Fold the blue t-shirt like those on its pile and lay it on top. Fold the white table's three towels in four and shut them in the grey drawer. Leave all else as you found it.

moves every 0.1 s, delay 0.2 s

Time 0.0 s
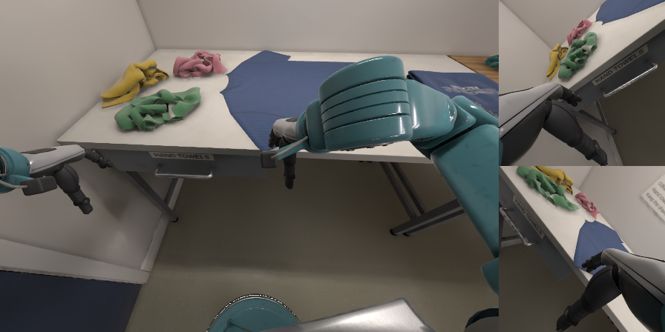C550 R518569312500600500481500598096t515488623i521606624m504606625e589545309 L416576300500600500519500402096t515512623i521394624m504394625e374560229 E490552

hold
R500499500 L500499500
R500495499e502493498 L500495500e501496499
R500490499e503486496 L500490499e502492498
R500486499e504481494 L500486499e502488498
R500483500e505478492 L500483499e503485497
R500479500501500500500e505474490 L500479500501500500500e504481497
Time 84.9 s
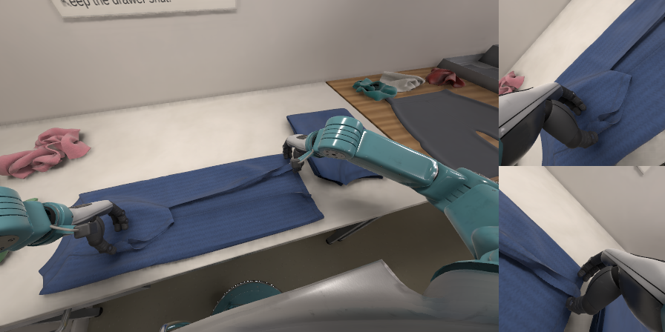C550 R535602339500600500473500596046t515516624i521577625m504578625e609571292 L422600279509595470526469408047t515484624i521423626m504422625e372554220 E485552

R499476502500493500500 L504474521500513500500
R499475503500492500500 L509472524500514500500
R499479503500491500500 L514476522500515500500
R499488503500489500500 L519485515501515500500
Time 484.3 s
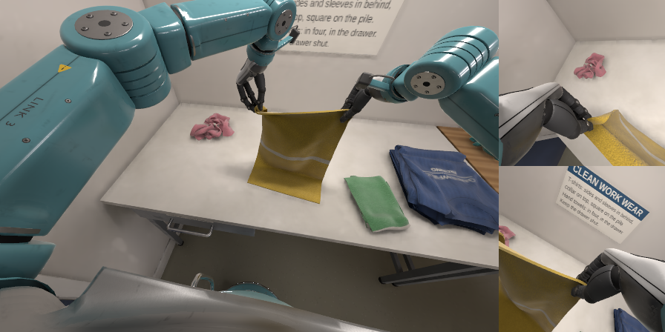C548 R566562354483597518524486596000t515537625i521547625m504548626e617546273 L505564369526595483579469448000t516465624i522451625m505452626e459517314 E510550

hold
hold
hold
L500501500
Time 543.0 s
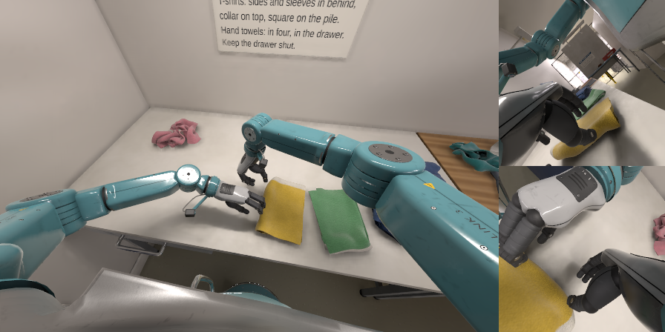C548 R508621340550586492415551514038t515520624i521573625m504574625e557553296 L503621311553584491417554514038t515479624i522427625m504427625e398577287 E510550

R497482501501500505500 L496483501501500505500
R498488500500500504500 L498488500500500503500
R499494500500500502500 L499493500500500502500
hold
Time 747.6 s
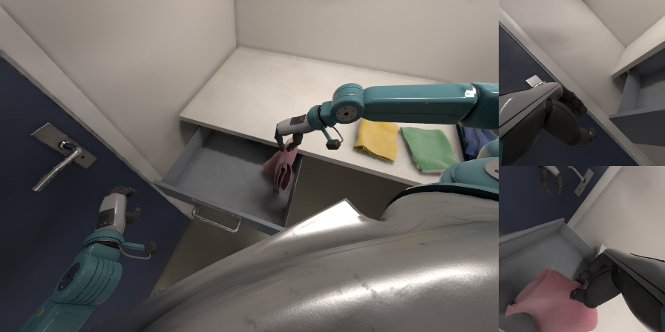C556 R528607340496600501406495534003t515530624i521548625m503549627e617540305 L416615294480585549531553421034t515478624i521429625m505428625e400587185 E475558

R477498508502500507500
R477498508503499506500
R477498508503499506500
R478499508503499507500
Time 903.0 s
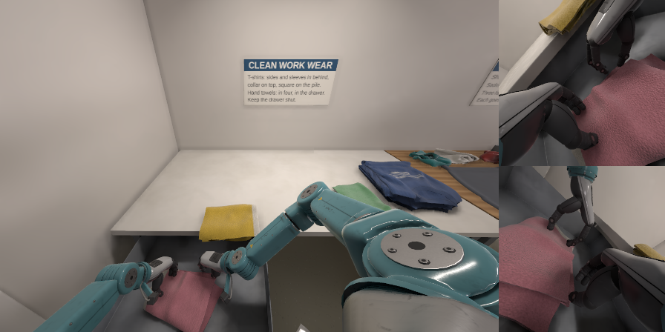C528 R462660336478597513415475546024t515527624i521566625m504567625e548576338 L429657325499600493481493402050t515486624i521421625m504421625e425579240 E455530

hold
hold
Rt500494500 L500501501
L500501502
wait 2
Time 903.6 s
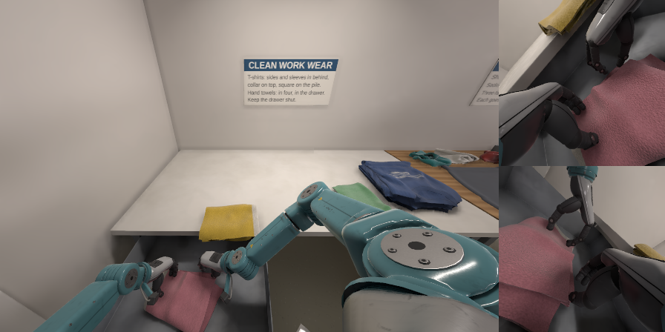C528 R462660336478597513415475546024t515527624i521566625m504567625e548576338 L429657325499600493481493402050t515486624i521421625m504421625e425579240 E455530

hold
Rt499495501 L498500500500499500500
Rt499496502 L496500501i501500501
L494501501500498500500
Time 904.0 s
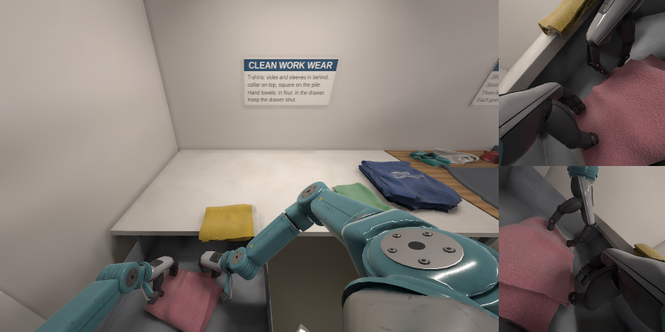C528 R462660336478597513415475546025t515526624i521566625m504567625e548576338 L429657325499600493481493402051t515486624i521421625m504421625e425579240 E455530

L494501501500498500500
L494501501500498500500
Rt500495501 L494500502500498500500
L494500502
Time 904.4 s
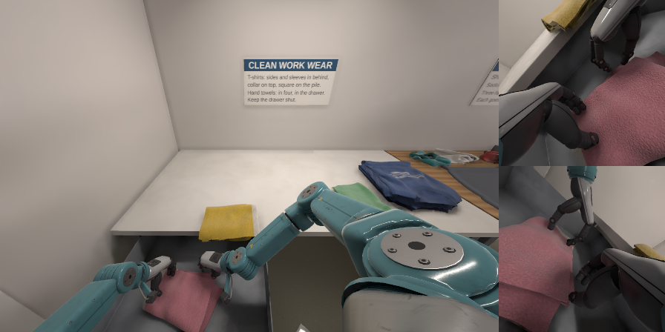C528 R462660336478597513415475546024t515527625i521566625m504567625e548576338 L426657326499600493484493402051t515486624i522421626m504421625e426579240 E455530

L495500502500498500500t499499500i499500499
L497501501
hold
Li500499500
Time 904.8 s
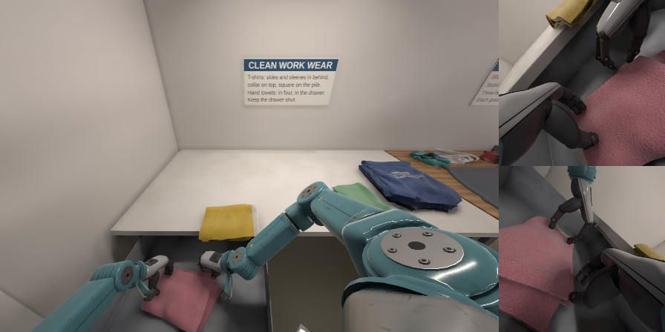C528 R462660336478597513415475546024t515527625i521566625m504567625e548576338 L424657326500600493487493401050t515486624i521421626m504421625e427578241 E455530

Rt500495500
hold
L500499500
L500497500
Rt500496501 L499494500
L500492500
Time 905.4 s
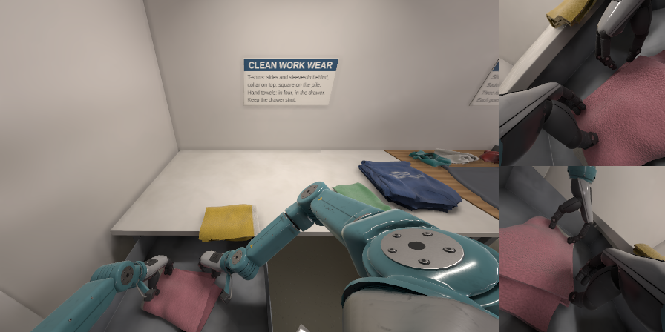C528 R462660336478597513415475546024t515527624i521566625m504567625e548576338 L424657326500600493487493401050t515486624i521421625m504421625e426578241 E455530

L500491502
L501491505
L502492508
L502494510
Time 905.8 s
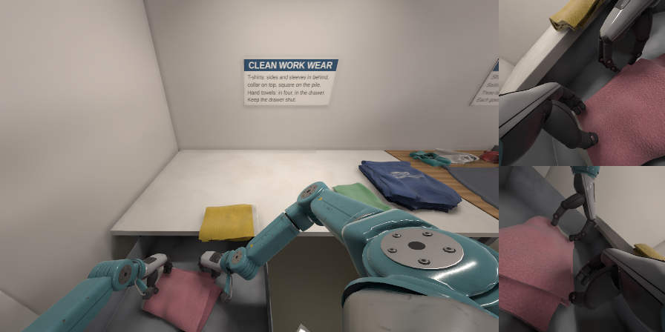C528 R462660336478597513415475546024t515527624i521566625m504567625e548576338 L424654326499600493487493401050t515485624i521420625m504421625e424577240 E455530

L502496511
L502497510
L501499506
L500500503
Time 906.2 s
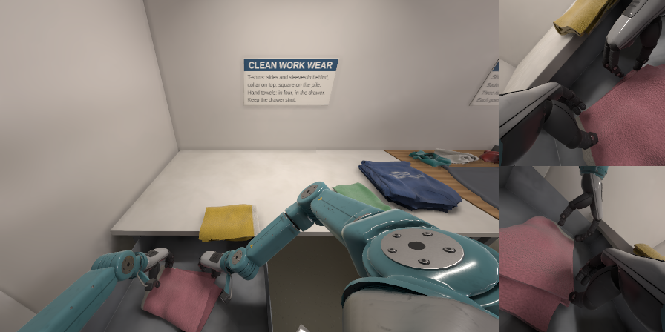C528 R462660336478597513415475546024t515527624i521566625m504567625e548576338 L425652329500600493487493401050t515485624i521420625m504421625e428575244 E455530

hold
hold
hold
R501499499 L500500500
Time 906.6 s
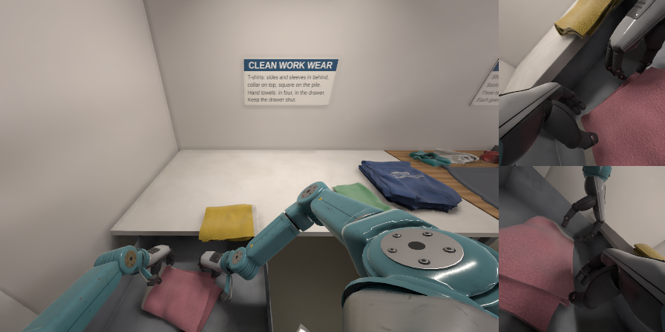C528 R462660336478597513415475546024t515527624i521566625m504567625e548576338 L425651332500600493487493401050t515485624i521420625m504421625e432574247 E455530

R501495499
R501492500
R500490501t500499501e501492503
R500493500t500502500e500494503
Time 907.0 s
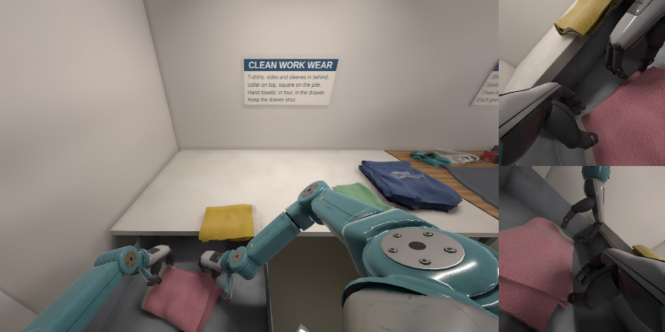C528 R463659336478597513415475546027t515524625i521566625m504567625e549575338 L425651331500600493487493401050t515485624i521420625m504421625e432574246 E455530

Rt500503499
Rt500503499
hold
Rt500501500
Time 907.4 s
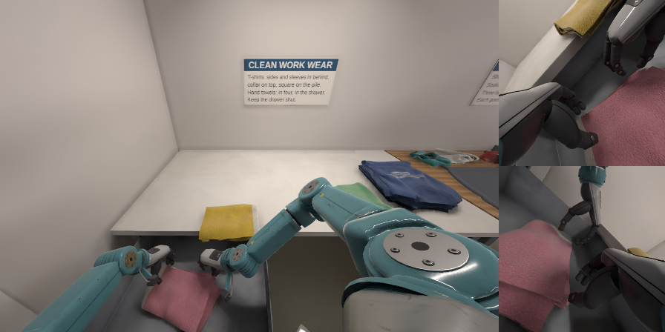C528 R463657336478597513415475546026t515526625i521566625m504567625e549573339 L425651331500600493487493401050t515485624i521420625m504421625e432574246 E455530

R499499500 L500499500
Re501502502 Le489502497
Re502504504 Le478506495
Re504507507 Le473509494
Re504508507 Le473509495
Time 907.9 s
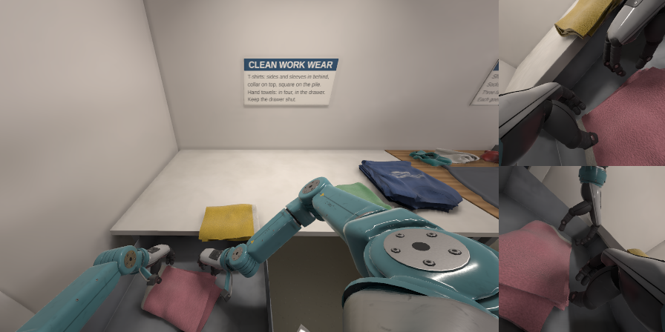C528 R463655336478597513415475546024t515527624i521566625m504567625e549572339 L425649331499600493487493401050t515485624i521420625m504421625e430573245 E455530

Re504508507 Le476509496
Re504508507 L500500500e481509498
R500501500e503507505 Le486507499
Re502505503 L500501500
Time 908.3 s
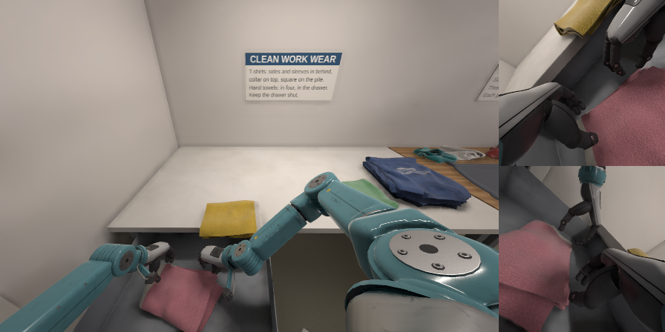C528 R465648333478597513415475546024t515527624i521566625m504567625e553568340 L428642329499600493487493401050t515485624i521420625m504421625e422570241 E455530

L500500500
hold
hold
hold
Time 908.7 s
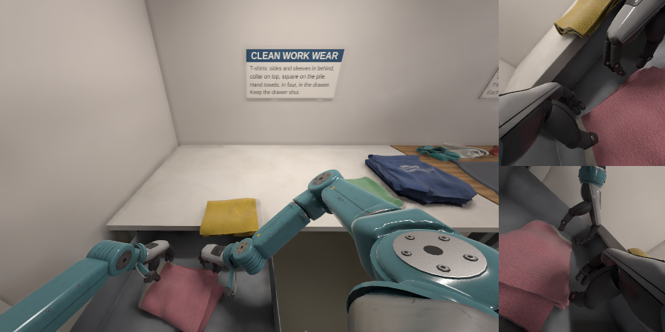C528 R466645332478597513415475546024t515527624i521566625m504567625e555567340 L429639328500600493487493401050t515485624i521420625m504421625e418569239 E455530

R499501498
R499500495
R498500492500500501500
R498500491
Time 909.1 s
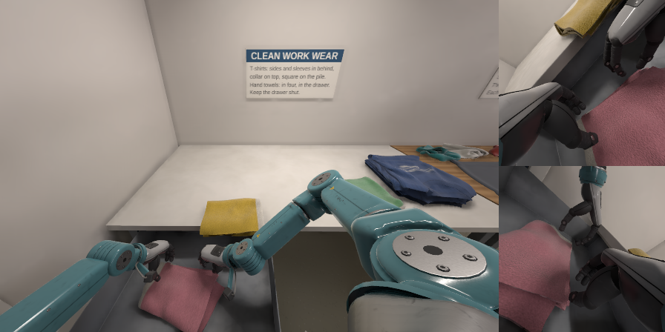C528 R466645332478597513415475546024t515527624i521566625m504567625e555567340 L429639328500600493487493401050t515485624i521420625m504421625e419569239 E455530

R498501492
R498501494
R499501497499500500500
R500502499
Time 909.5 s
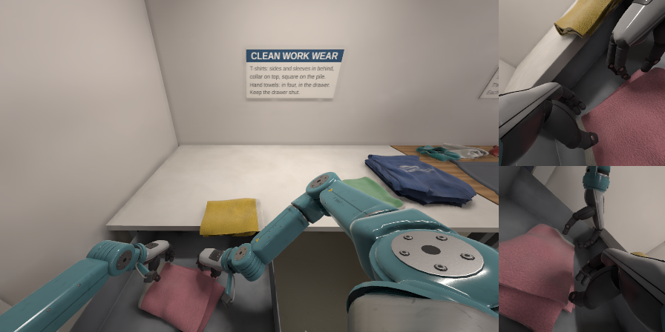C528 R465645329477597513415474546024t515527624i521566625m504567625e554569340 L429640328500600493487493401050t515485624i521420625m504421625e419569239 E455530

R500505500
R500508499
R500508500
R500506500
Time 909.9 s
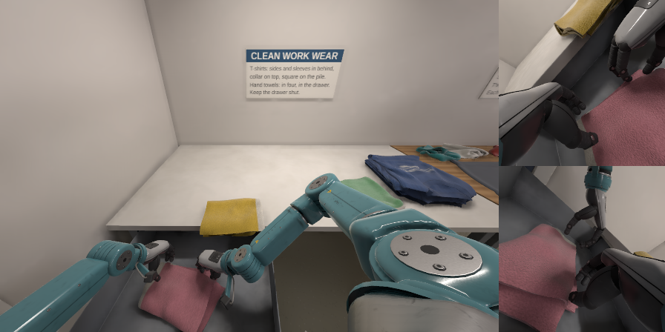C528 R465647328477597512415474547024t515527624i521566625m504567625e553570340 L429640328500600493487493401050t515485624i521420625m504421625e419569239 E455530

hold
R500502500
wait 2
Rt500499500 Lt499513500i500487500m500487500
Li500485500
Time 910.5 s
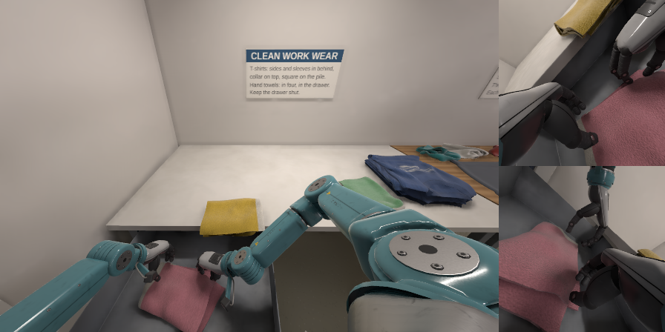C528 R465649328477597512415474546024t515528624i521566625m504567625e553571339 L429640328500600493487493401050t515485624i521420625m504421625e419569239 E455530

Li501481498
Rt500498500 Li501481496
Li501484496
Li500488497
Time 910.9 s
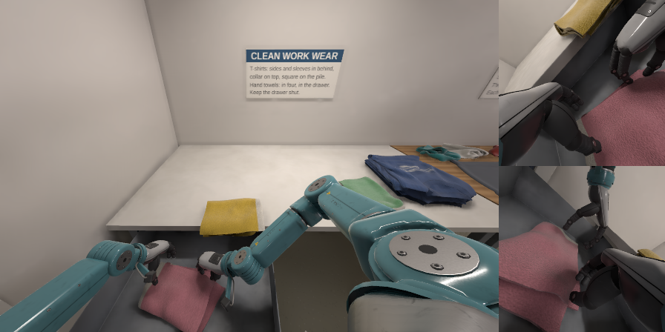C528 R465649328477597512415474546023t515528624i521566625m504567625e553571339 L429640328500600493487493401077t514497625i522403625m504409625e419569239 E455530

Rt501498501 Li500492498
Li500494498
Li501494497
Li501494497
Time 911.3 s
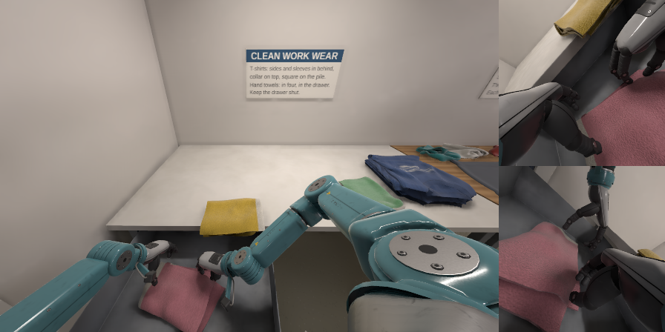C528 R465649328477597512415474546024t515528624i521566625m504567625e553571339 L429640328500600493487493401086t514499624i522387621m504408625e419569239 E455530

hold
hold
L500502501498500501500i500499500
L499503503496500501500
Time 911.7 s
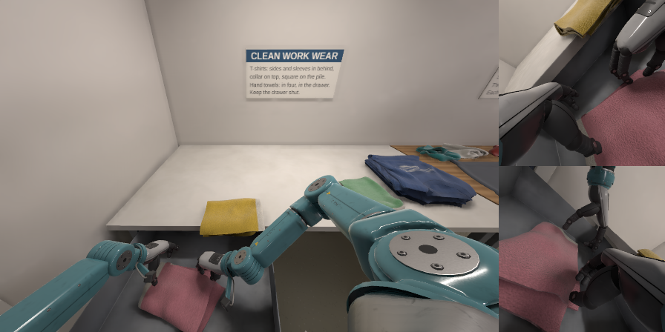C528 R465649328477597512415474546024t515528624i521566625m504567625e553571339 L429640328500600493487493401089t514498624i523380617m504408625e419569239 E455530

Rt501497500 L499505505494500501500
L499507504493500501500
L500508503494500501500
L500508501496500501500
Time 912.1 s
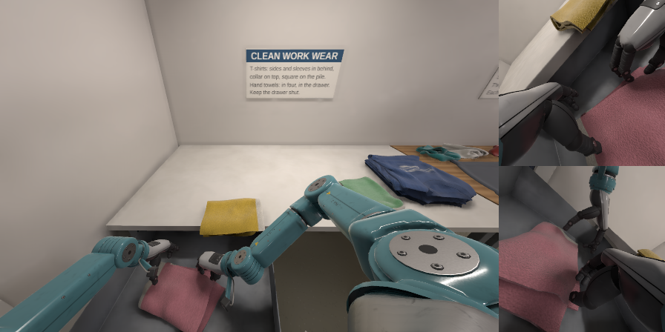C528 R465649328477597512415474546024t515528624i521566625m504567625e553571339 L428641329499599487487487402090t514498624i523380617m504408625e423569243 E455530

Rt501498501 L500508500
L500508500
L500508500
L500508500
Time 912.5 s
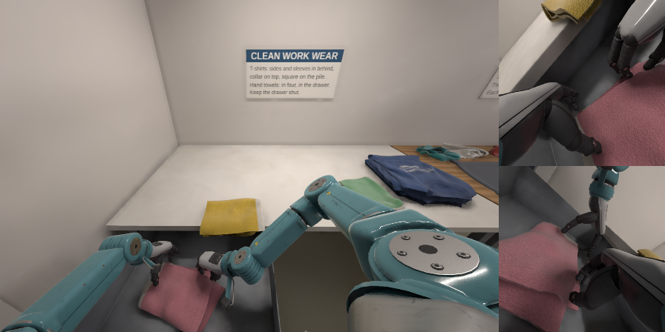C528 R465649328477597512415474546024t515527624i521566625m504567625e553571339 L428645329498598482487482403089t514498624i523380617m504408625e433569248 E455530

Rt500497501 L500507499
L500505499
hold
hold
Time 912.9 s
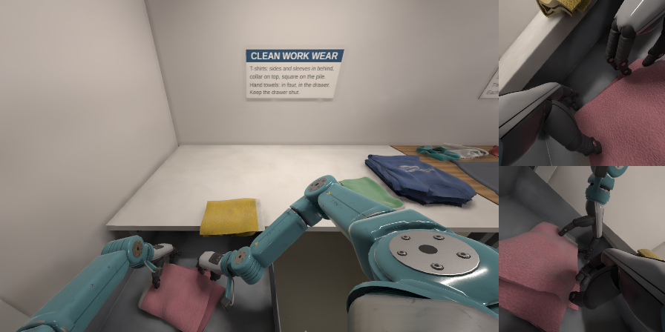C528 R465649328477597512415474546024t515527625i521566625m504567625e553571339 L428648329498598482487482403090t514498624i523380617m504408625e437570249 E455530

L500501500
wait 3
Rt500497500 Lm500515500
hold
Lm500514500
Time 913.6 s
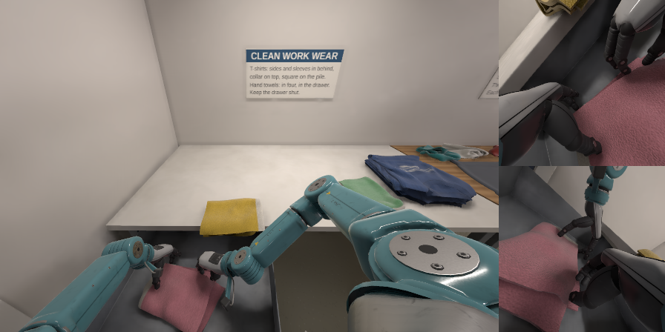C528 R465648328477597512415474546024t515527625i521566625m504567625e553571339 L428648329498598482487482403090t513498624i523380617m504408625e438570249 E455530

Lm500509500
hold
hold
hold
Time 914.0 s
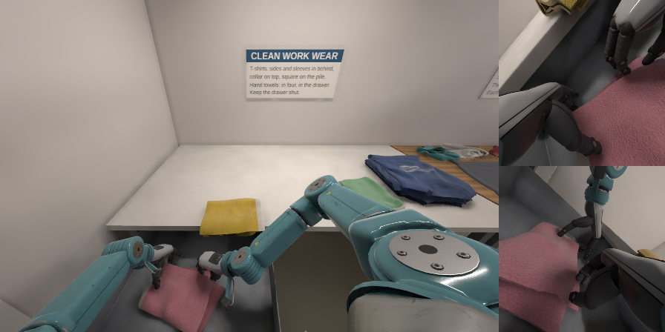C528 R465648328477597512415474546024t515527624i521566625m504567625e553571339 L428648329498598482487482403082t513499624i523380617m504424625e438570249 E455530

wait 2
L499500501500499500500e497501499
Re498499501 L498500501500497500500e492501497
L498500500501496500500e489501495
L498499500501496500500e490501495
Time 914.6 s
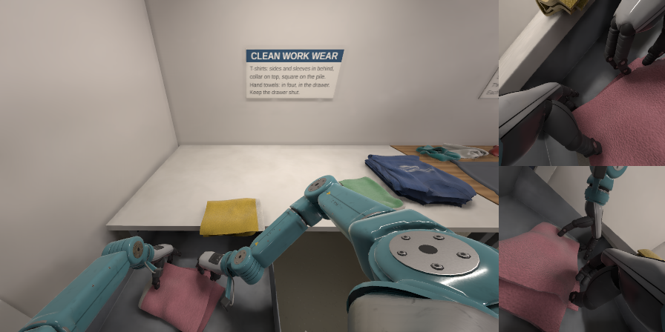C528 R465648328477597512415474546024t515527624i521566625m504567625e553571339 L428648329498598482487482403081t513499624i523380617m504427625e438570249 E455530

L498500499501496500500
L499501500500496500500
L498500500500496500500
L499499500501496500500
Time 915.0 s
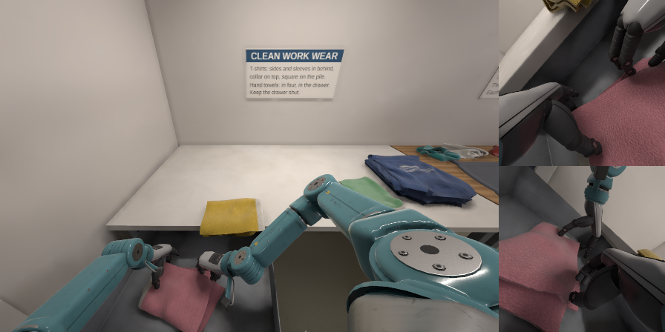C528 R464648328477597512415474546024t515527624i521566625m504567625e552570339 L427648329499598483493483402081t514499624i523380617m504427625e433571247 E455530

Rt501498501 L498499500501496500500
L498500500501496500500
L498500500501496500500
L498500500501496500500
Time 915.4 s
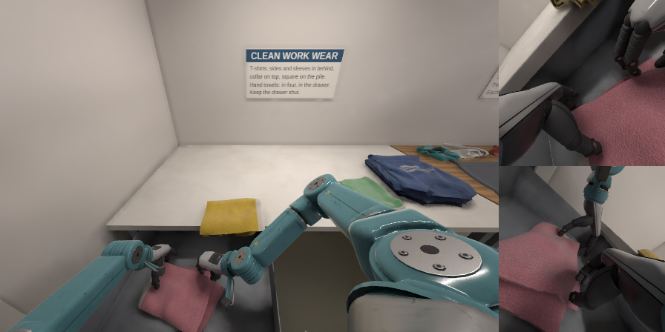C528 R465648328477597512415474546025t515527624i521566625m504567625e553570339 L427647329500599483499483401080t514499624i523380617m504427625e431571246 E455530

Rt500498500
hold
hold
Lt497513498m500503500
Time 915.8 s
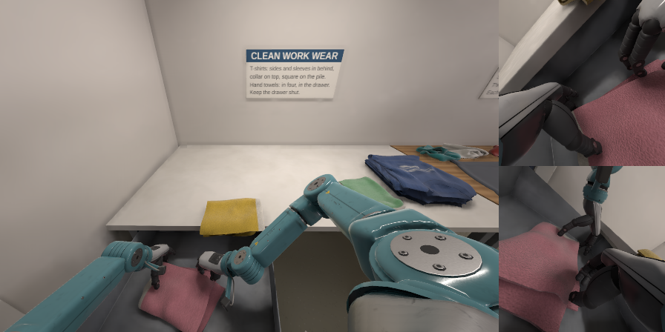C528 R465648328477597512415474546024t515527625i521566625m504567625e553570339 L426647329500599484504484401080t514499624i523380617m504427625e429571245 E455530

Lt496518496
Lt496520495
Lt497518493
Lt499513494
hold
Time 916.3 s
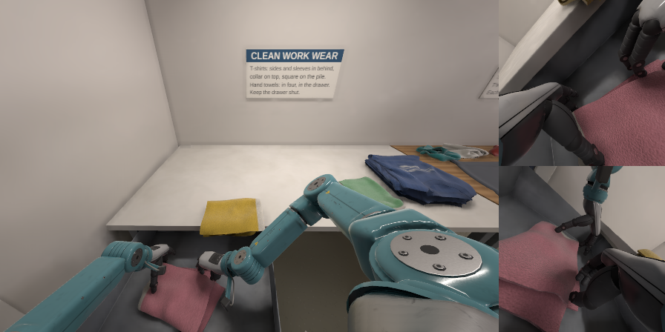C528 R465648328477597512415474546024t515527624i521566625m504567625e552570339 L426647329500599484504485401095t510514621i523380617m504430625e429571245 E455530

Lt500504498
hold
hold
L501500500
L503500500500501500500
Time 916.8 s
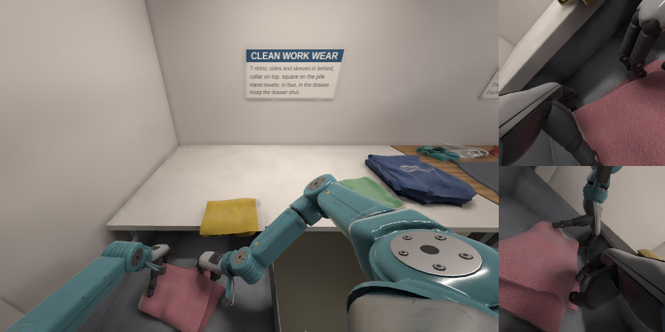C528 R465648328477597512415474546024t515527624i521566625m504567625e552570339 L426647329500599485504485401096t509525617i523380617m504430625e429571245 E455530

L505500499
L507500498501501500500
L508500498501502500500
L508500499
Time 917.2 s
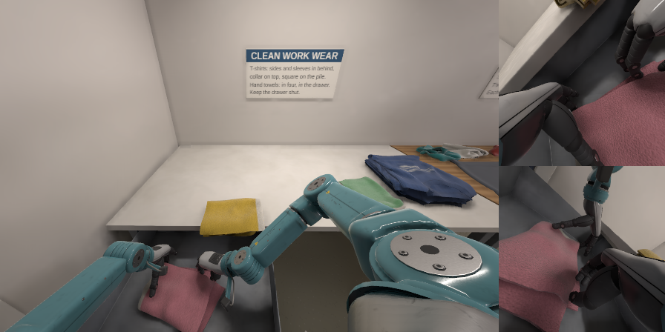C528 R465648328477597512415474546024t515527624i521566625m504567625e552570339 L428647329500599485503485401096t509525617i523380617m504430625e429571245 E455530

L508501499501501499500
L508501499501501500500
L507500498501502500500
L507499499
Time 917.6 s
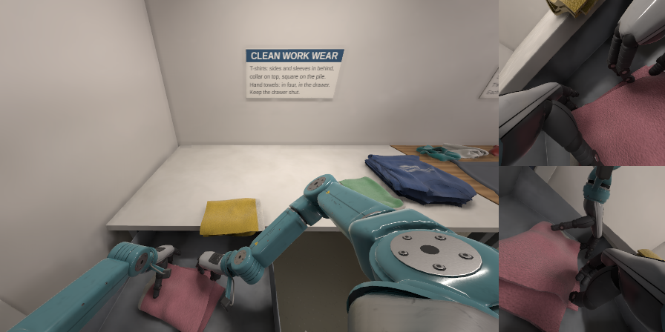C528 R465648328477597512415474546024t515527624i521566625m504567625e552570339 L431647328500599486501486401096t509525617i523380617m504430625e426572243 E455530

L506500499
L505501499500501500500
hold
L500500500
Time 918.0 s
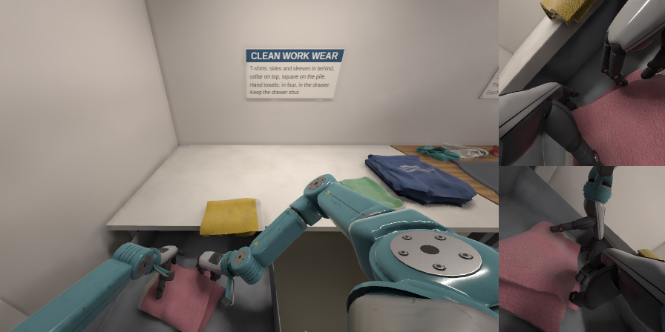C528 R465648328477597512415474546024t515527624i521566625m504567625e552570339 L434647328500599487499487401096t509525617i523380617m504430625e425572243 E455530

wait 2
L500501500
Rt500498501 L500503500
hold
L500503500
